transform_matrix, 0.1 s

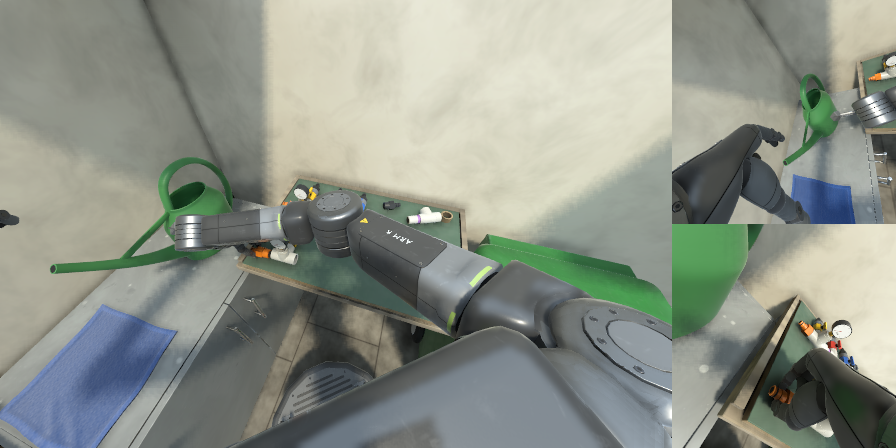R 502 67 37, -12 -14 -98, 77 -63 0, 6, tips 15 30 124, 16 59 125, 7 45 63, -11 42 56, -22 41 51. L 373 352 358, 0 0 -100, -100 0 0, 96, tips 15 12 123, 24 -106 124, 6 -106 125, -10 -40 66, -22 -39 60. Base. Head -20 49. Camera 65 -23 600, 61 -23 -76, -35 -94 0
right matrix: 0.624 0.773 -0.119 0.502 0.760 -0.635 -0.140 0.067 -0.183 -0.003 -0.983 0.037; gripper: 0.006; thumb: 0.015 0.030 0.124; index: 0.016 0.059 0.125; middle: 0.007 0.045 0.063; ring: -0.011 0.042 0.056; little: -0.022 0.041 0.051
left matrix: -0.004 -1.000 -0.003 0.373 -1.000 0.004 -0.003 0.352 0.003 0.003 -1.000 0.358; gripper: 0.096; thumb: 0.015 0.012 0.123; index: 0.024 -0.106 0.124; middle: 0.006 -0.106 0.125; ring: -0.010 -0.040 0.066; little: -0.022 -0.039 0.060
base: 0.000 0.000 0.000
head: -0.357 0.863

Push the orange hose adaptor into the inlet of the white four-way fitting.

right matrix: 0.624 0.773 -0.119 0.502 0.760 -0.635 -0.140 0.067 -0.184 -0.003 -0.983 0.037; gripper: 0.000; thumb: 0.015 0.034 0.123; index: 0.016 0.056 0.124; ring: -0.011 0.043 0.056; little: -0.021 0.040 0.052
left matrix: -0.004 -1.000 -0.003 0.373 -1.000 0.004 -0.001 0.353 0.001 0.003 -1.000 0.358; index: 0.024 -0.107 0.124; ring: -0.010 -0.041 0.067; little: -0.021 -0.040 0.060
